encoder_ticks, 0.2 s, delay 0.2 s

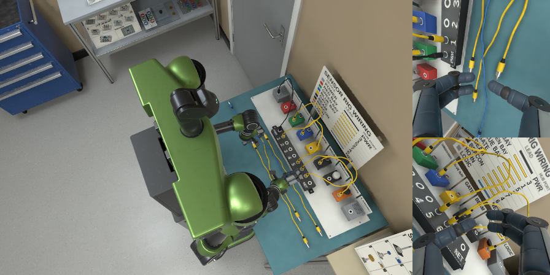R joints -14 -35 114 34 -30 -7, 430 -103 992, 98 22 -2, 12 -45 88, 17, tips 0 -17 129, 12 17 130, -12 17 131. L joints -14 -23 124 8 -113 23, 341 159 927, 44 1 -90, -89 -14 -44, 20, tips 0 19 130, 12 -18 131, -12 -19 131. Torso joints 749. Base. Camera 8 -379 2434, 6 40 -92, 92 -39 -11
1884,1651,3341,2430,1702,1971,17,0,-17,129,12,17,130,-12,17,131,1894,1788,3457,2142,763,2310,20,0,19,130,12,-18,131,-12,-19,131,749,0,0,2048

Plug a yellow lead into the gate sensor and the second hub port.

2110,1777,3368,2225,1385,1887,17,0,-18,129,12,16,130,-12,17,131,1796,1830,3341,2092,752,2339,20,0,19,129,12,-18,131,-12,-18,131,749,0,0,2048
